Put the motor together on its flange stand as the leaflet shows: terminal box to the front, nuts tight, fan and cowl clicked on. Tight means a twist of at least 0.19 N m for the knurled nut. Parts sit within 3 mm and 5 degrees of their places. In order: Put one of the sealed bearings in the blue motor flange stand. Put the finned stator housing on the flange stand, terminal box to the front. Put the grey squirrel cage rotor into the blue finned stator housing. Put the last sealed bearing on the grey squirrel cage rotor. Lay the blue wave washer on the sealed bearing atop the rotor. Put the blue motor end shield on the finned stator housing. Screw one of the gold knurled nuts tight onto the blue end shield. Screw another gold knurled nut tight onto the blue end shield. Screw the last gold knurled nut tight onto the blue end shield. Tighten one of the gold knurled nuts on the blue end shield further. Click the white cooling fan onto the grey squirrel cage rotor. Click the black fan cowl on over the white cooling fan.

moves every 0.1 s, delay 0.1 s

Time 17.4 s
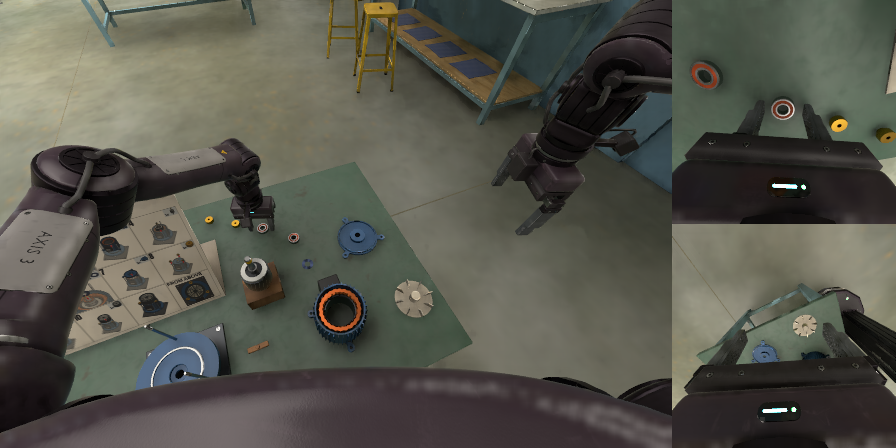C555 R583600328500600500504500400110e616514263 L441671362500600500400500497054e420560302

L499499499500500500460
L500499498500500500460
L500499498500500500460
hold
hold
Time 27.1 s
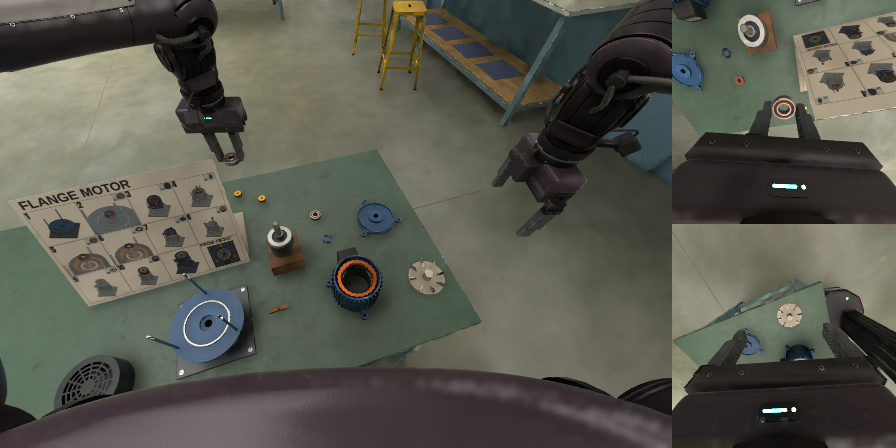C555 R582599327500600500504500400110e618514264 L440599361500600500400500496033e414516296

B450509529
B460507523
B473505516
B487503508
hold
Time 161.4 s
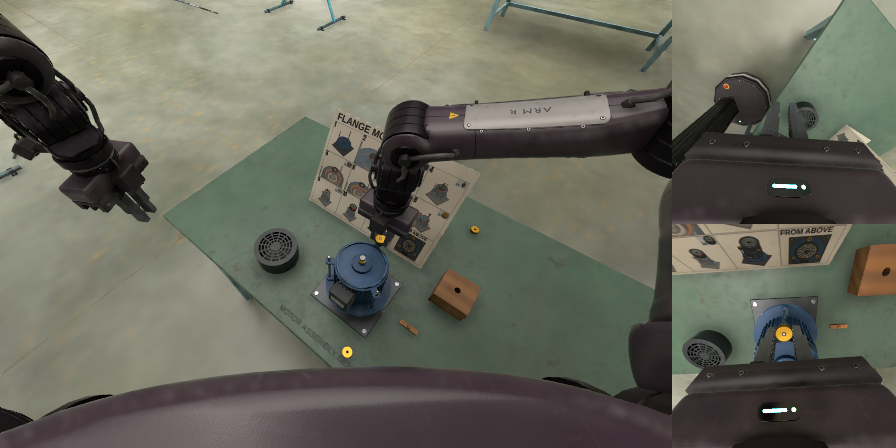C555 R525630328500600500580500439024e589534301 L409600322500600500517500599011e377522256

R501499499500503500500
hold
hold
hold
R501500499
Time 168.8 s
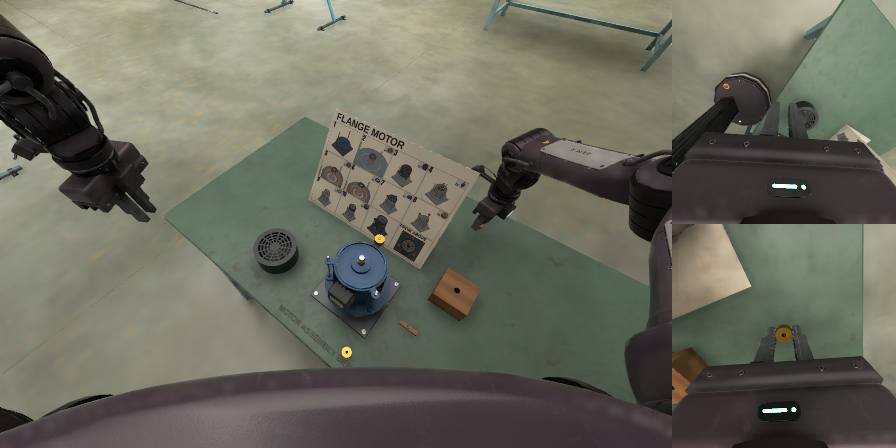C555 R605660360500600500579500561024e600555295 L408600322500600500517500599011e376522256

R499448498
R500447499
R500448499
R498448498
R495449496
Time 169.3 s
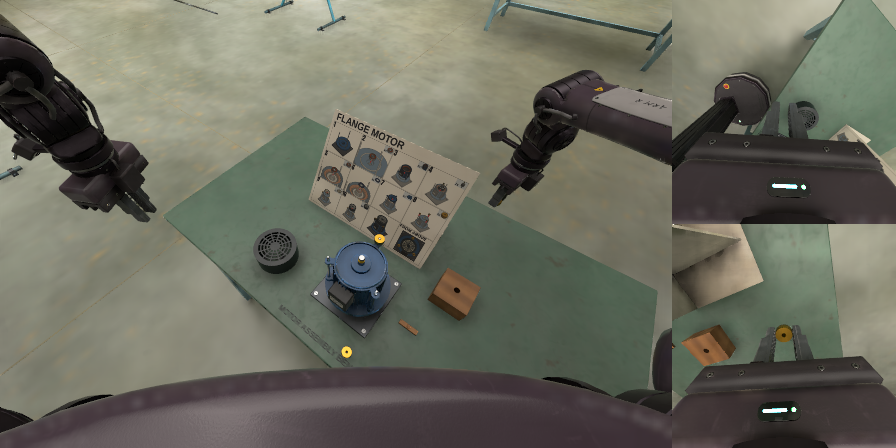C555 R605632360500600500579500561024e606541290 L408600323500600500517500599011e376522256

R489449494500498499500
R482452492500495500500e497472495
R477454490499494500500e493467495
R473456488499494500500e491469496
R466466485500494500500e493474495
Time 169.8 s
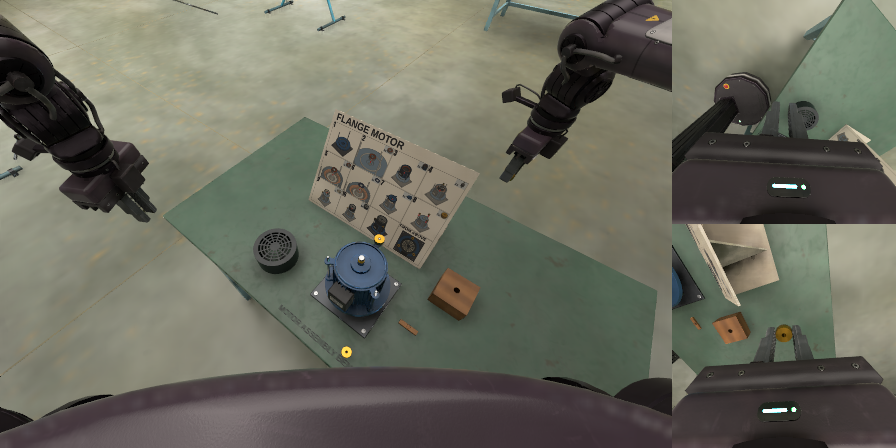C555 R597606357500600500575500566024e607526285 L408600323500600500517500599011e376522256

R459478482500494500500e494481496
R456489481500494500500e494486498
R453498480500494500500e492488501
R452504480499494501500e491493505
R453508480499494501500e492499508
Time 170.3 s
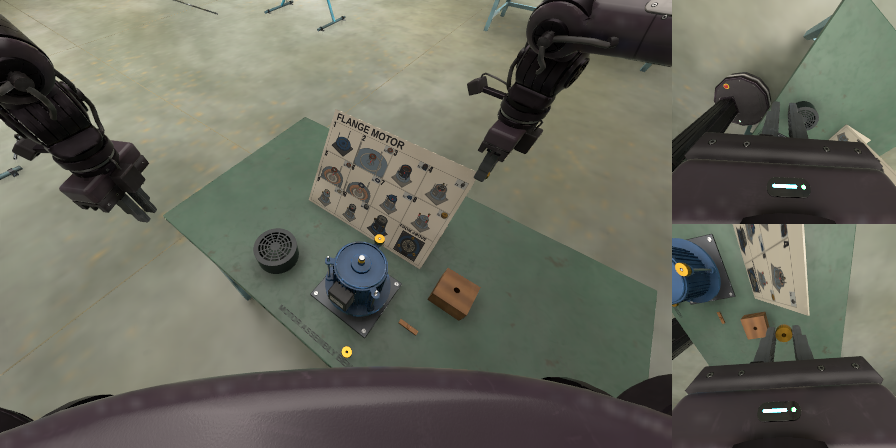C555 R573598348501600500567499574024e605516281 L408600323500600500517500599011e377522257

R453511480500495501500e491501510
R453511480500494501500
R454511480500494500500
R454511480500494500500
R454511480500494501500
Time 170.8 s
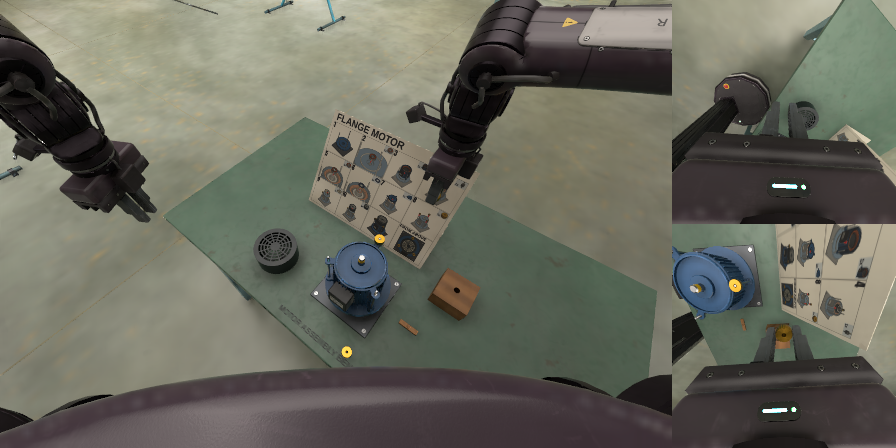C555 R547604337501600500558500581024e600515286 L408600323500600500517500599011e377522257

R454511480500494501500
R454511480500494500500e472500518
R454511480500494500500e469500518
R454511480500494501500e468502517
R454511480500494501500
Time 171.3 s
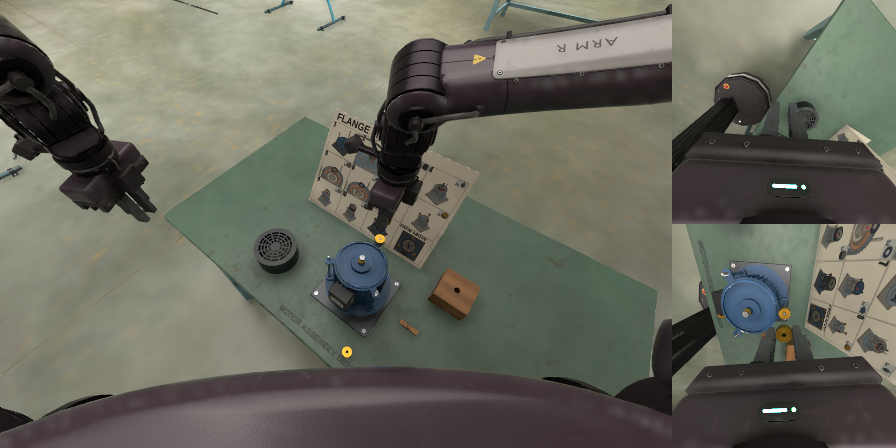C555 R522611327501600500548500588024e586516296 L409600323500600500517500599011e377522256

R455511480500494500500
R457510481500495501500
R464509484500496501500
R473507488500496501500
R485506492
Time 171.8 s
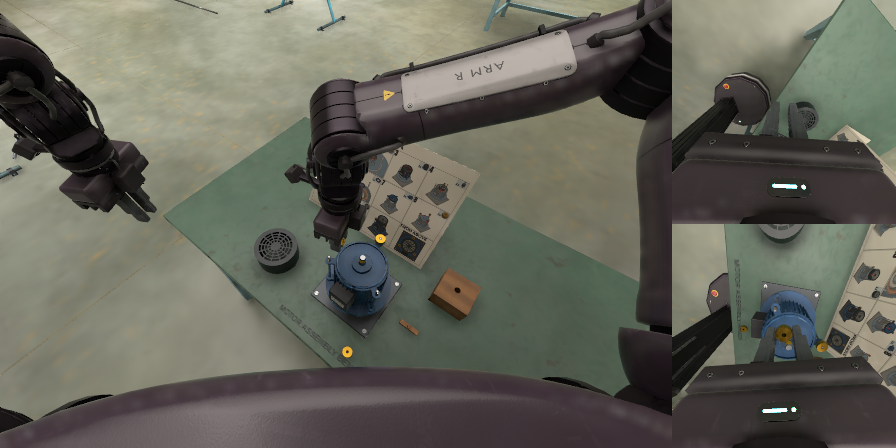C555 R499617317501600499540500592024e568518303 L409600323500600500517500599011e377522256

R495505496
R500503498
hold
hold
hold
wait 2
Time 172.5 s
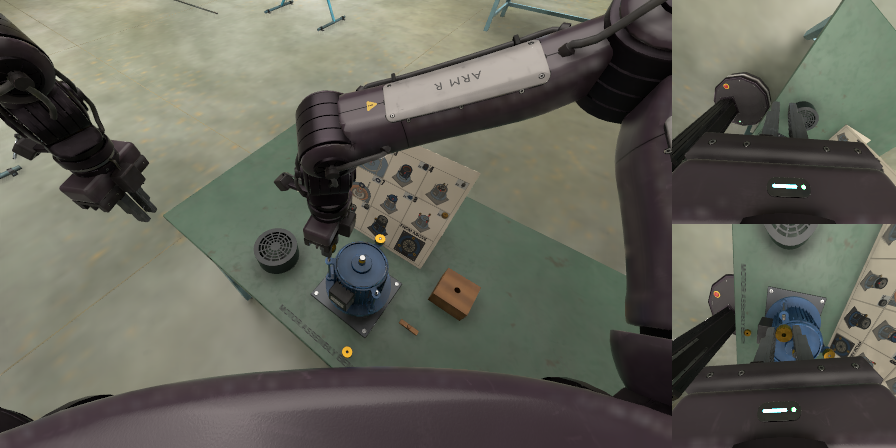C555 R496619316500600499538501592024e564520305 L409600323500600500517500599011e377522257

hold
hold
hold
R502500500
R503500500
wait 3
R499504499
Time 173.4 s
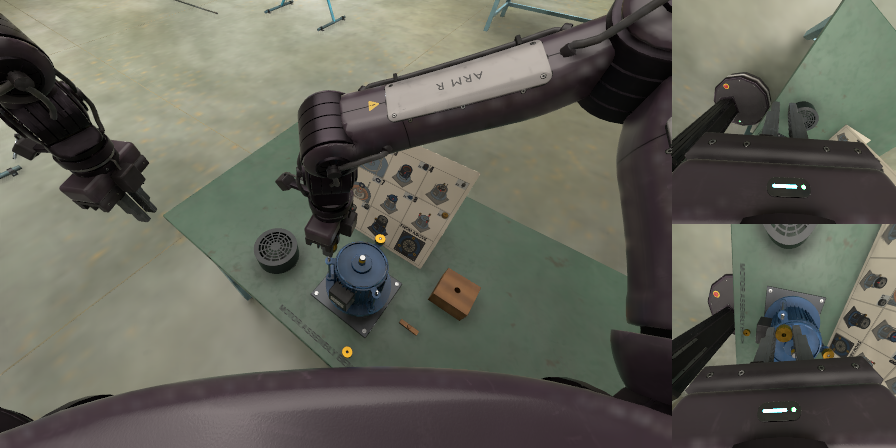C555 R496619316500600499538501592024e564520305 L409600323500600500517500599011e377522257

R498510499
R498514499
R499516498
R500516498501500500500
R501514499
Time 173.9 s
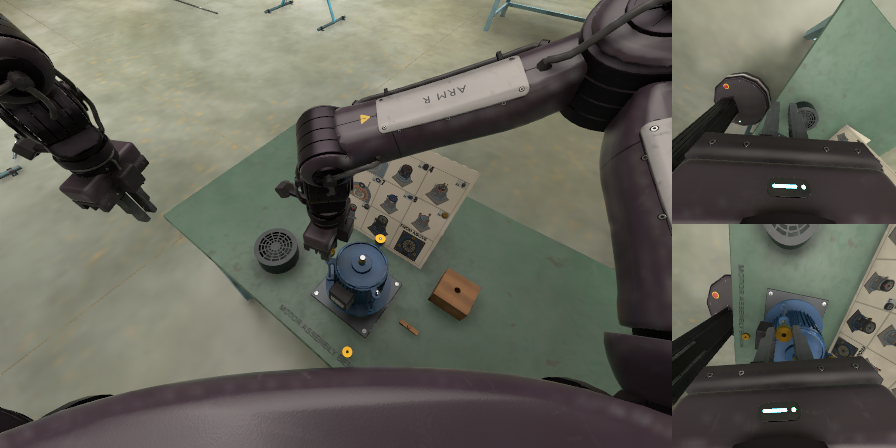C555 R495625316500600499538501592024e562524306 L409600323500600500517500599011e377522257

R501511499
R502508498
R502504498
hold
hold
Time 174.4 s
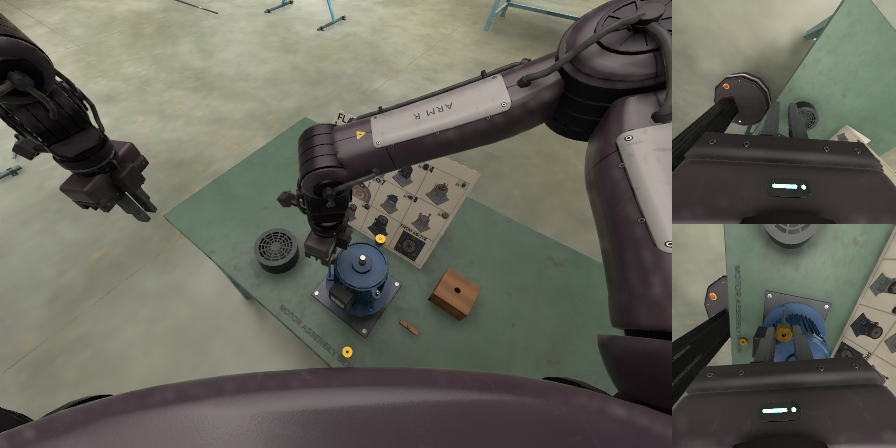C555 R495630316500600500538500592024e561527307 L409600323500600500517500599011e377522256

R503501498500521499500e498503501
R502501498500543499500
R502501498500551500500
R502501498500552500500
R502501498500552500500
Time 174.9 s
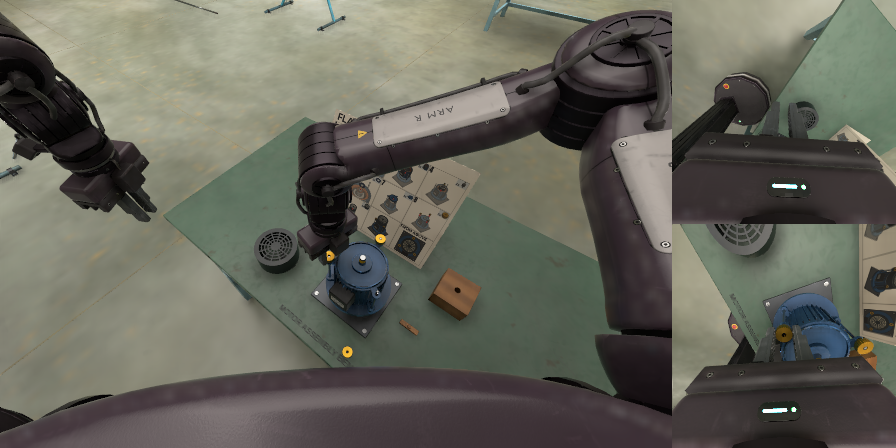C555 R495630316500600500584500554024e562530308 L409600323500600500517500599011e377522257

R502501498500552500500e499504501
R502501498499552500500e498499500
R502501498500552500500e498500500
R502501498500552500500e498501500
R502501498499552500500e499504501
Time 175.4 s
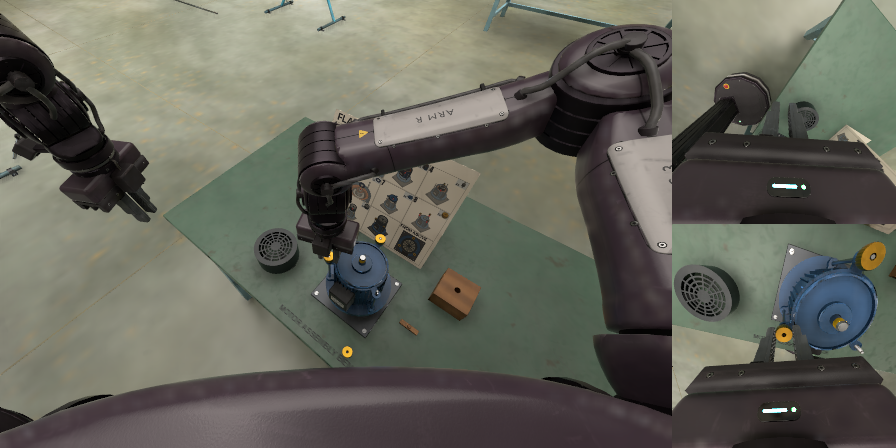C555 R495630316500600500592500460024e563532308 L409600323500600500517500599011e377521257

R502501498500552500500e499502501
R502501498500552500500e500504501
R502501498499552500500e497500500
R502501498499552500500
R502501498500551499500e498502501
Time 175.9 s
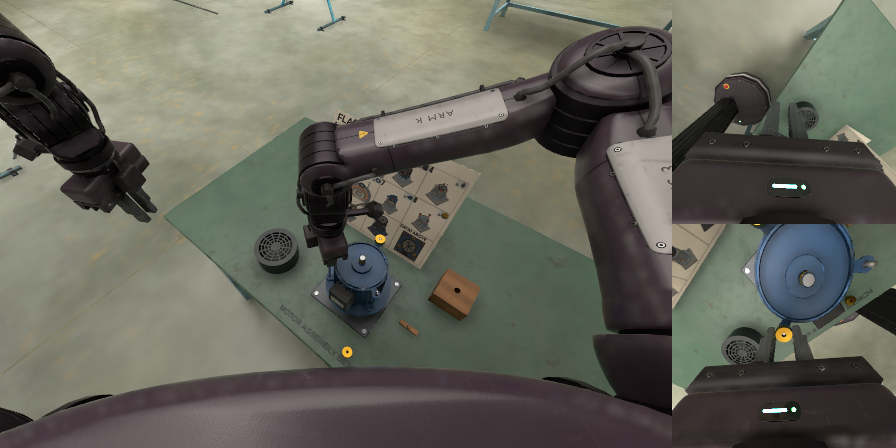C555 R495630316500600500518500402024e563533308 L409600323500600500517500599011e377522257

R502501498500552500500e497499500
R502501498500552500500e498501500
R502501499500552500500e498500500
R502501499499552500500
R502501499499549500514e500508501
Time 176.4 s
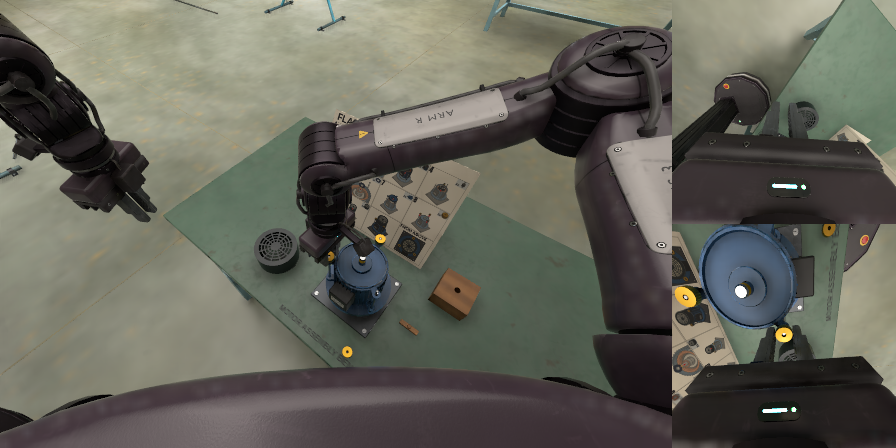C555 R495630316500600500428500430024e563533308 L409600323500600500517500599011e377522257

R502501499500534500509
R502501499500517500500
R502501499500507500500
hold
hold
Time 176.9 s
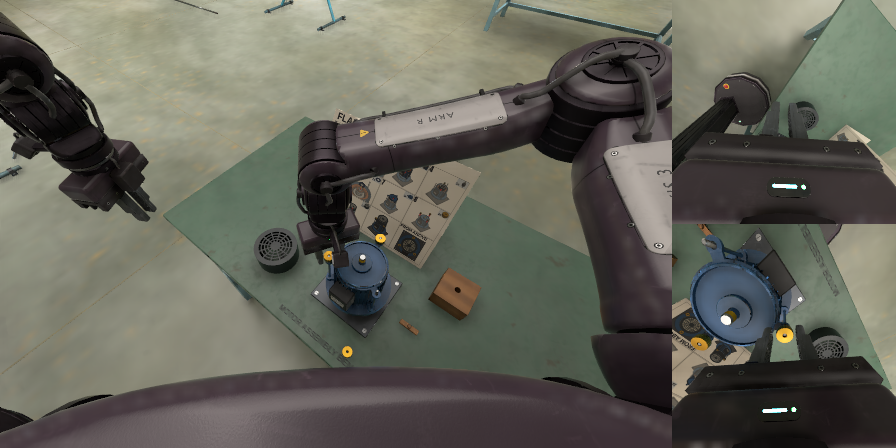C555 R495630316500600500406500467033e564535309 L409599323500600500517500599011e377521257

hold
hold
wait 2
R501499499500477500500
R501499499500454500500
R501499499500447500500e493486498
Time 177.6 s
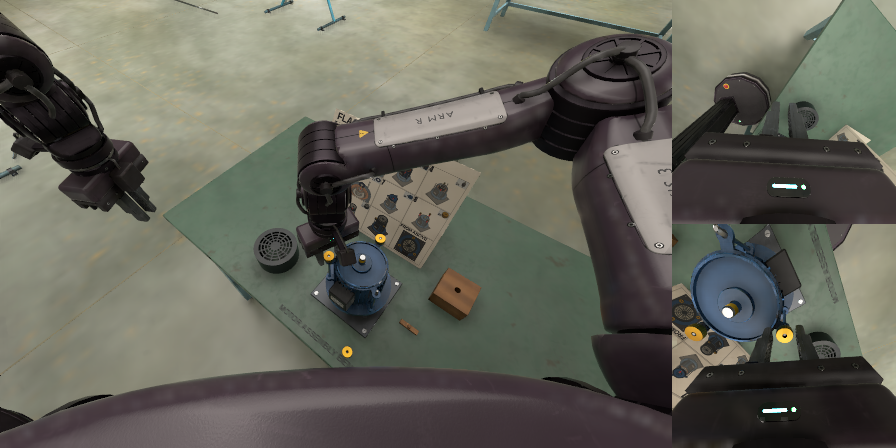C555 R495630316500600500416500445033e563534309 L409599323500600500517500599011e377521256

R501499499500446500500
R501499498500446500500
R501499499500446500500
R502499499500446500500e492484496
R501499499500446501500
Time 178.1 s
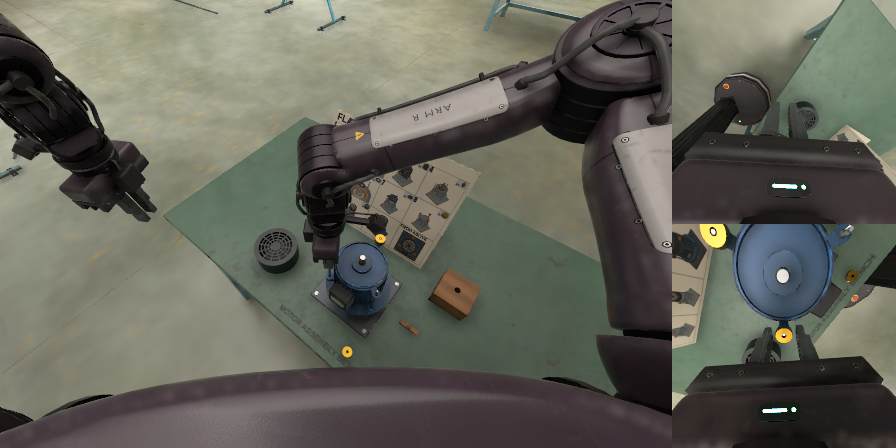C555 R495630316500600500503500400033e561527307 L409600323500600500517500599011e377522257

R501499499500446501500
R501500499500447500500e491487496
R501499499500447500500
R501499499500446500500e488485494
R501499499500446500500
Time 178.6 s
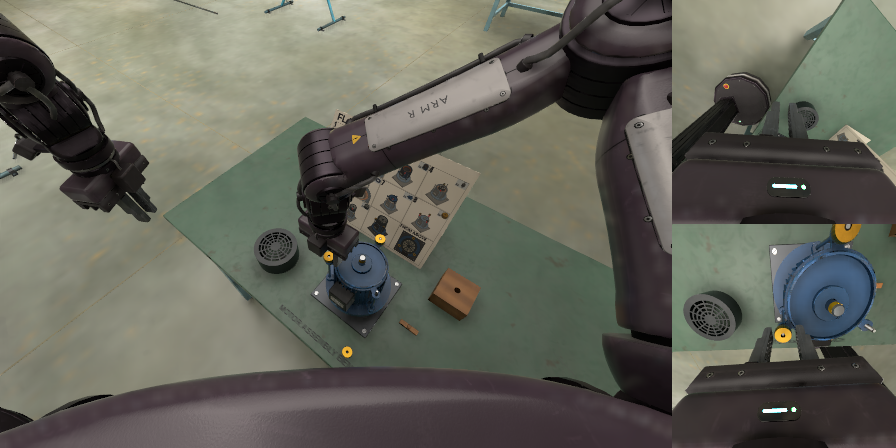C555 R495630316500600500587500451033e557519305 L409600323500600500517500599011e377522257

R501499498500446500500
R501499499500446501500e488486492
R501499499500446501500
R501499499500446500500
R501499499500447500500e493496497
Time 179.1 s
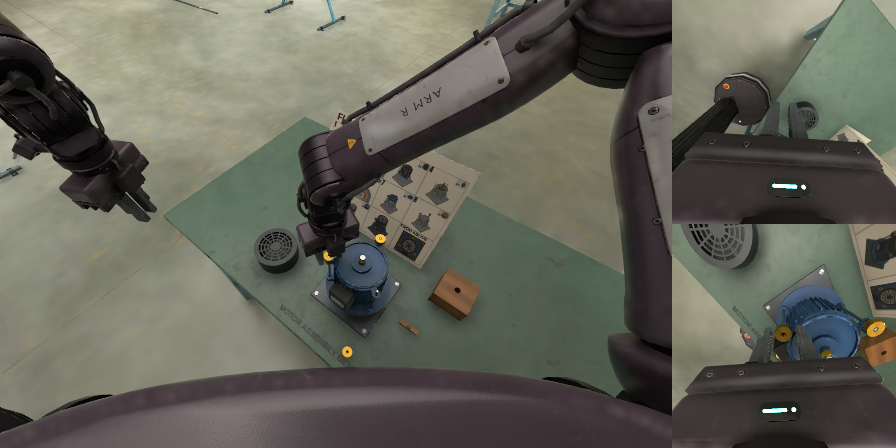C555 R495630316500600500587500550033e551510300 L409600323500600500517500599011e377522257

R501499499500447500500e500503502
R501500500500446501500e500502502
R502500500500446501500e498500500
R502499499500446500500e498501500
R501499498500446500500e498501500
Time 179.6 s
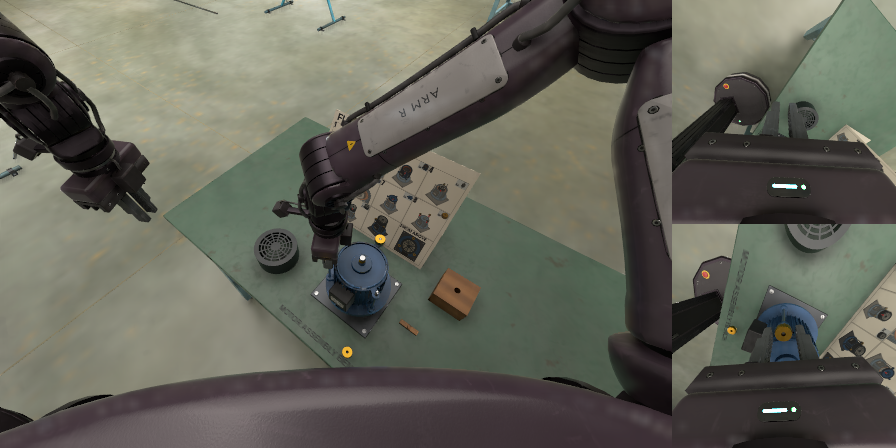C555 R495631316500600500503500600033e549509299 L409600323500600500517500599011e377521257

R500499499500446500500e498501501
R501499499500446500500e500503502
R501499499500446500500e498501500
R501500499500446500500
R501499499500449500483
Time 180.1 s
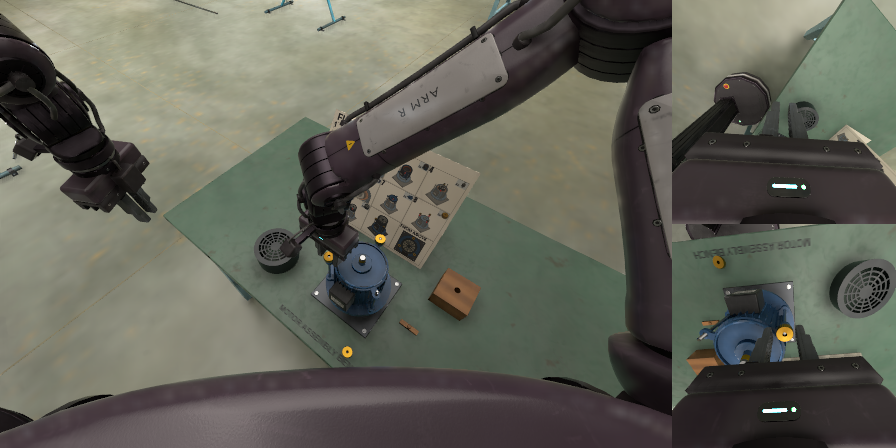C555 R495630316500600500416500554033e549509299 L409600323500600500517500599011e377522257

R501499498499465500500
R501499498499483500500
R501500500500494500500
hold
hold
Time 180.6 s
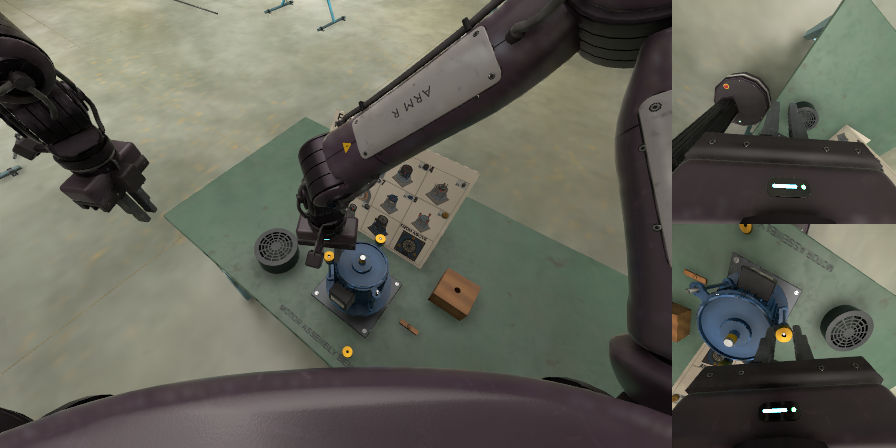C555 R495630316500600499401501511024e545506297 L409600323500600500517500599011e377522257

hold
R502500499500500500491
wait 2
R502500499501523500500
R502500499501546500500
R502500499500553500500
R502500499500554500500
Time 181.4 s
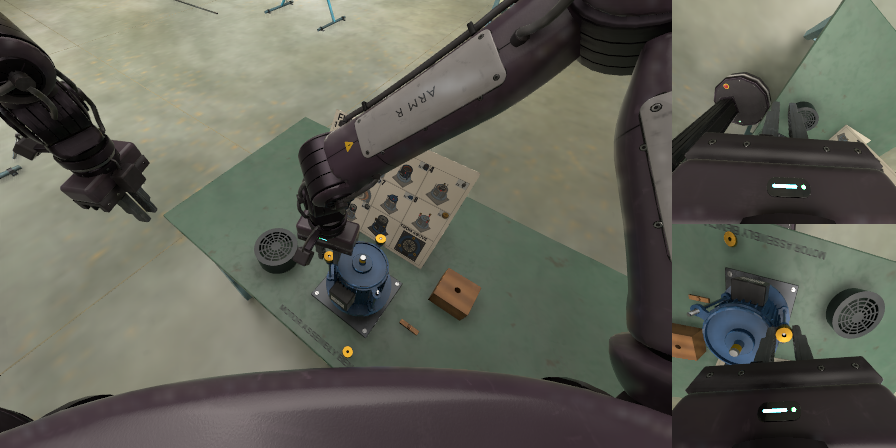C555 R495630316500600500410500544023e548508299 L409600323500600500517500599011e378521257

R503500499500554500500
R503500499500554500500e509514508
R503500499500555500500
R503500499500555499500
R503500499500554499500
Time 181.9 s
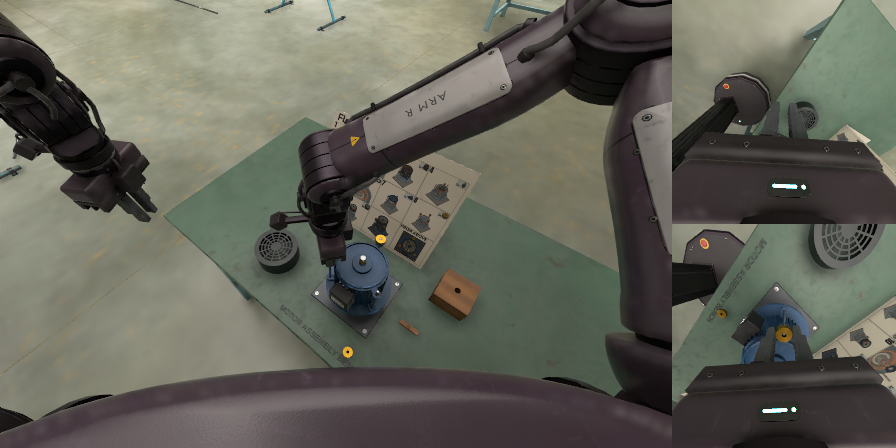C555 R495630316500600500491500600023e555516303 L409600323500600500517500599011e378522257

R503500498500554500500
R503500498500555500500e506515505
R503500498500555499500
R503500498500554499500
R503500498500554499500
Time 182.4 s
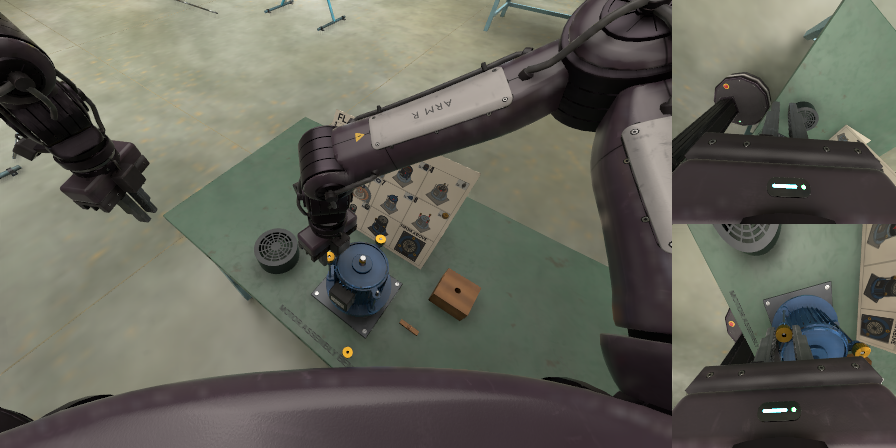C555 R495630316500600500581500559023e560524306 L409600323500600500517500599011e378522256

R503500498499554500500
R502500498499554500500e503513503
R502500498500554499500
R502500498500554499500e500510502
R502500498500554500500e500504501
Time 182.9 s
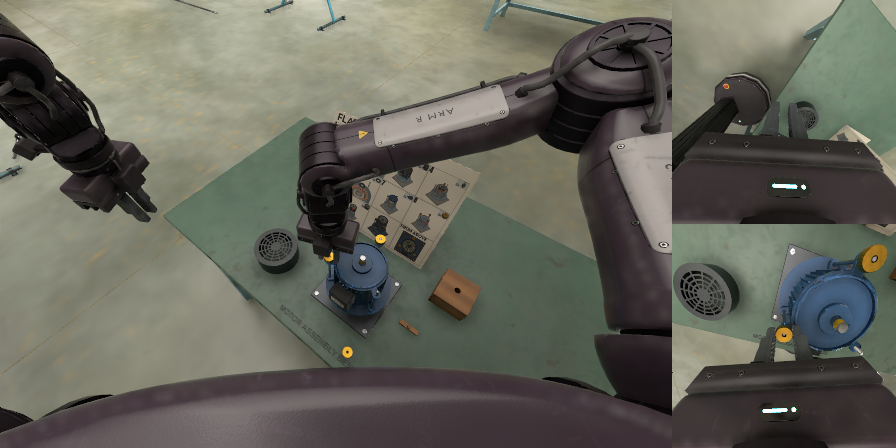C555 R495630316500600500592500461023e563532308 L409600323500600500517500599011e377522256

R502500498500554500500e498500500
R502500498499554500500e497499500
R502500498500554500500
R502500498500554500500e497500500
R502500498499554500500
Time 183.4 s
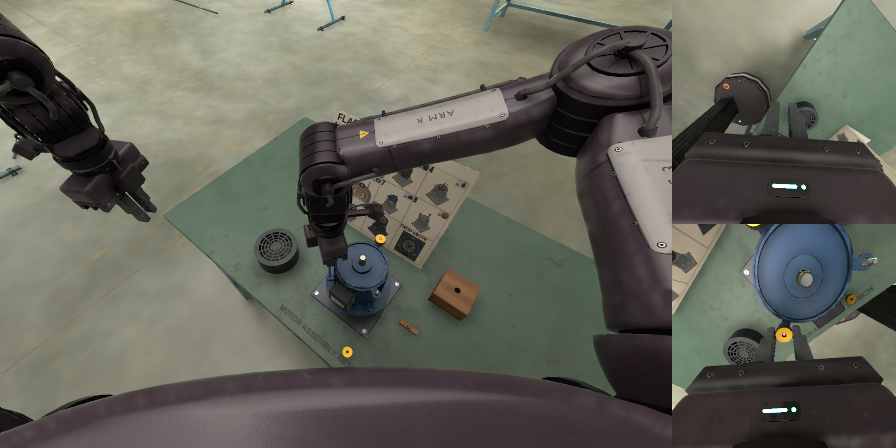C555 R495630316500600500515500401023e564533308 L409600323500600500517500599011e377522256

R502500498500554500500e497500500
R502500499500554500500e496498500
R502500499499554500500
R502500499500551500514
R502500499500535500510
